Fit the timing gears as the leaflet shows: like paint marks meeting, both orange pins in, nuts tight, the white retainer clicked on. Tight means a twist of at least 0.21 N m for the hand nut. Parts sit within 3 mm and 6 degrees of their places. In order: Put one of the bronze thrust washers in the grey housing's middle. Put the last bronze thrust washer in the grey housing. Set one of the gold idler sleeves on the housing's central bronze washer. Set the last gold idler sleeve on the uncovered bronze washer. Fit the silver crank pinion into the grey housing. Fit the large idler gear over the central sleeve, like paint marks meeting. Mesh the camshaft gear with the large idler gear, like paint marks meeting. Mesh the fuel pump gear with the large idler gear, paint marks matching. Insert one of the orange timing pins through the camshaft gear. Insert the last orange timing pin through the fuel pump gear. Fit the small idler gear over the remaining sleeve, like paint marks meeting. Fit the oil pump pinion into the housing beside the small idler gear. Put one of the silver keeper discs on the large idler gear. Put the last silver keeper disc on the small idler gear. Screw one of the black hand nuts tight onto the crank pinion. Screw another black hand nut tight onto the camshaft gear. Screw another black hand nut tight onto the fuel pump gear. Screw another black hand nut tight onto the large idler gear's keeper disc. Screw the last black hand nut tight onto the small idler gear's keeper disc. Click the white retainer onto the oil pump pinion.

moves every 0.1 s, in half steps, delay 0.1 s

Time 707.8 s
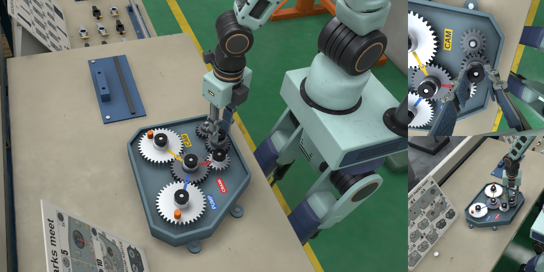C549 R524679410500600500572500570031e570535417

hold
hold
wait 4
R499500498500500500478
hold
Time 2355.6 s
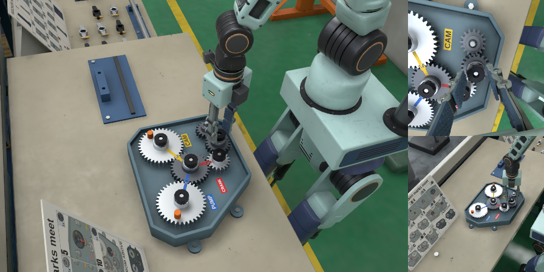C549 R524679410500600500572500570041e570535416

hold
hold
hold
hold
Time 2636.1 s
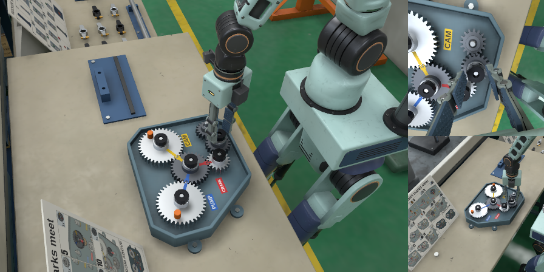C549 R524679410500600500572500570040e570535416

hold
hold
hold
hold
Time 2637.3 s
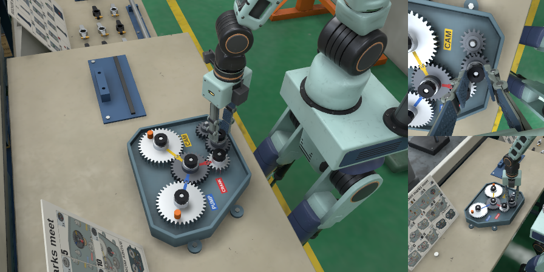C549 R524679410500600500572500570031e570535416

hold
hold
hold
hold
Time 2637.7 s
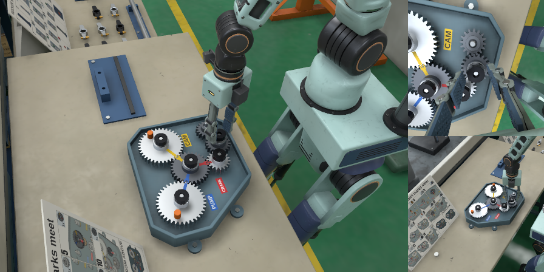C549 R524679410500600500572500570045e570535416

hold
hold
R500500500500500500478
hold
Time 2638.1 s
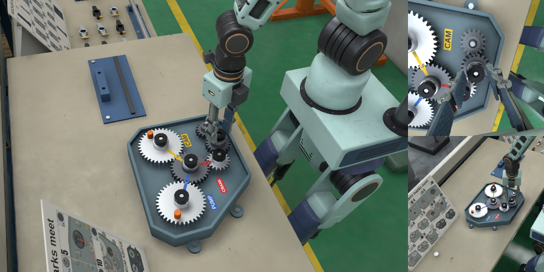C549 R524679410500600500572500570039e570535416

hold
hold
hold
hold
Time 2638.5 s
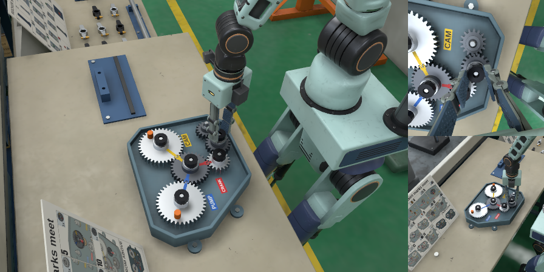C549 R524679410500600500572500570031e570535416

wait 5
R500500500500500500515
R500500500500500500509
hold
hold
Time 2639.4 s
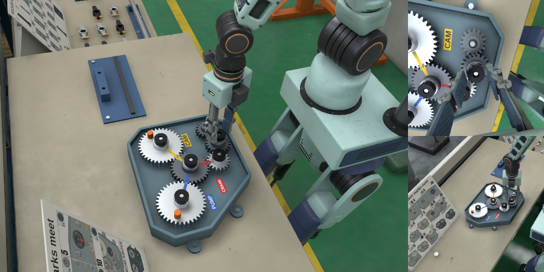C549 R524679410500600500572500570040e570535416

hold
hold
hold
hold
R500500500500500500478
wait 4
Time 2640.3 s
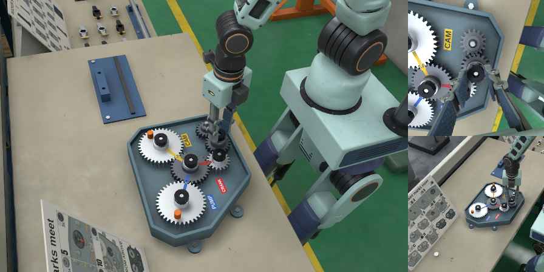C549 R524679410500600500572500570032e570535416

hold
hold
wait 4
R500500500500500500514
R500500500500500500509
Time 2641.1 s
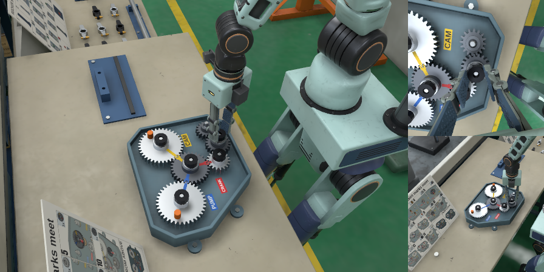C549 R524679410500600500572500570031e570535416

hold
hold
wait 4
R500500500500500500478
hold
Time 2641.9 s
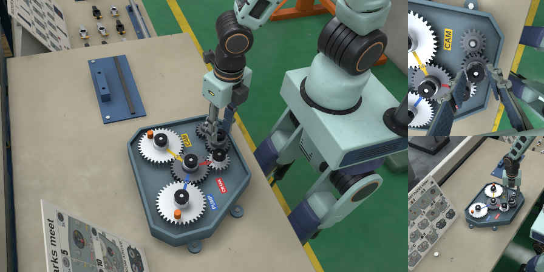C549 R524679410500600500572500570041e570535416

hold
hold
hold
hold
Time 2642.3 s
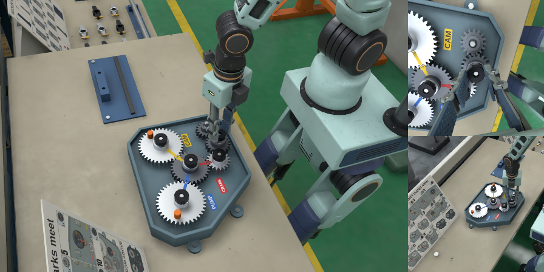C549 R524679410500600500572500570032e570535416

hold
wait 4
R500500500500500500514
R500500500500500500509
hold
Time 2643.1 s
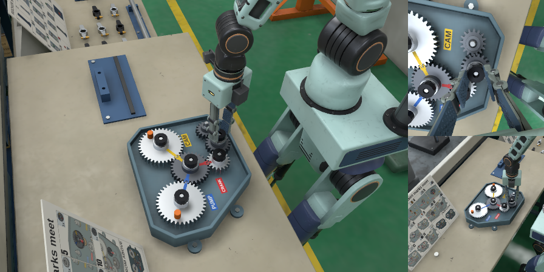C549 R524679410500600500572500570033e570535416

hold
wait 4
R500500500500500500478
hold
hold
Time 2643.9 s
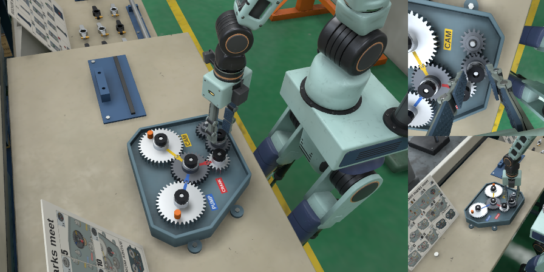C549 R524679410500600500572500570039e570535416

hold
hold
hold
hold
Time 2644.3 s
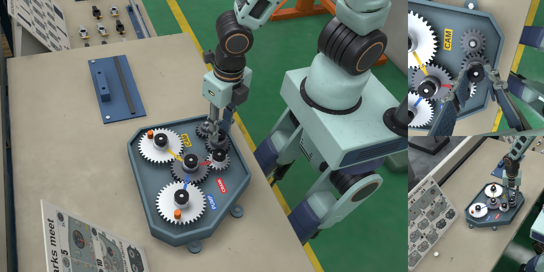C549 R524679410500600500572500570031e570535416

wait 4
R500500500500500500515
R500500500500500500509
hold
hold
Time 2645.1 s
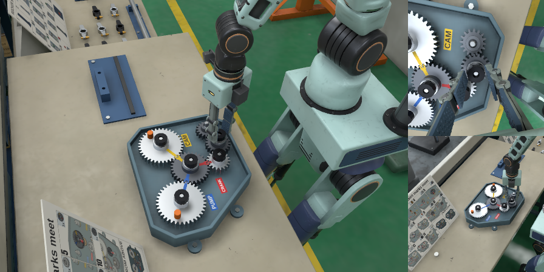C549 R524679410500600500572500570041e570535416

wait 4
R500500500500500500478
hold
hold
hold
